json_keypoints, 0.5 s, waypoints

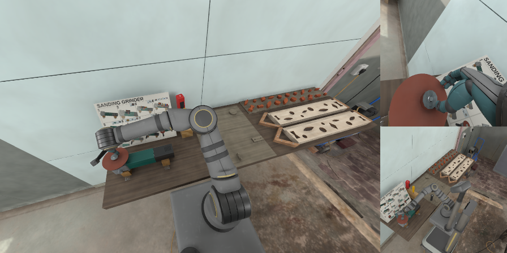R 396 403 145, 0 0 -100, 81 58 0, 37, tips 5 19 103, 18 68 106, 3 68 105. Base. Camera 15 138 674, 63 -17 -76, -27 -96 0
{"arm": {"points": [395.9, 403.2, 264.8, 372.4, 386.9, 144.9, 418.7, 419.8, 144.8], "thumb": [5.5, 18.8, 103.2], "index": [18.3, 68.4, 105.8], "middle": [3.2, 68.3, 105.2]}, "base": [0.0, 0.0, 0.000]}

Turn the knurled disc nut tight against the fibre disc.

{"arm": {"points": [385.2, 428.6, 264.1, 355.8, 406.7, 144.2, 414.3, 450.3, 144.0], "thumb": [14.3, 3.8, 104.4], "index": [18.3, 68.6, 105.8]}, "base": [-0.3, 0.0, 0.001]}
